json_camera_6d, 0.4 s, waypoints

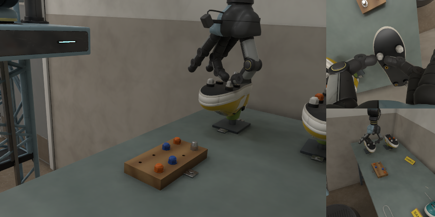R 163 -67 673, -5 95 30, -46 -29 84, 15, tips 0 -21 158, 30 125 157, 0 18 160, -30 124 157. Camera 1083, 6 -95 -30
{"arm": {"position": [0.163, -0.067, 0.673], "rotation": [-0.886, 0.093, -0.454, -0.460, -0.292, 0.839], "gripper": 0.015, "thumb": [0.000, -0.021, 0.158], "index": [0.030, 0.125, 0.157], "middle": [0.000, 0.018, 0.160], "ring": [-0.030, 0.124, 0.157]}}

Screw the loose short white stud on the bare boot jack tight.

{"arm": {"position": [0.162, -0.063, 0.673], "rotation": [-0.282, 0.272, -0.920, -0.958, -0.131, 0.256], "gripper": 0.015, "thumb": [0.000, -0.020, 0.158], "index": [0.030, 0.125, 0.157], "middle": [0.000, 0.018, 0.160], "ring": [-0.030, 0.125, 0.157]}}
